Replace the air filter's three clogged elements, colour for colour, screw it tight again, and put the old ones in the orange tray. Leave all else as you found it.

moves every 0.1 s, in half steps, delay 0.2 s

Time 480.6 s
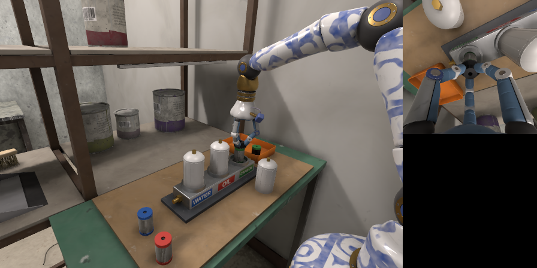C523 R538577421500600500404500529020t500483646i516508646m484508645e589489363

R499498502500610500500e485494489
R499498502500610500500
R499498502500610500500
R499498502498610499500m517493491
R500498503498610499500
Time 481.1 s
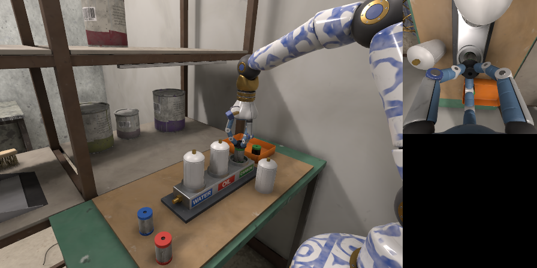C523 R538577421500600500475500597020t500482646i516507646m484508645e584487360

R500498503501610498500
R502498501501610498500e487498491
R502500501500610500500
R502500501500610500500
R502498501500610500500
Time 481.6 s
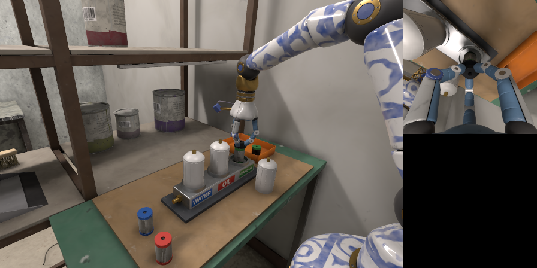C523 R538577421500600500570500572020t500482646i516508646m484508646e579487357

R502498501500610500500
R502500501498608499500
R502500501498598499500
R502498501501580498500
R502498501501546498500i479491488m518493490
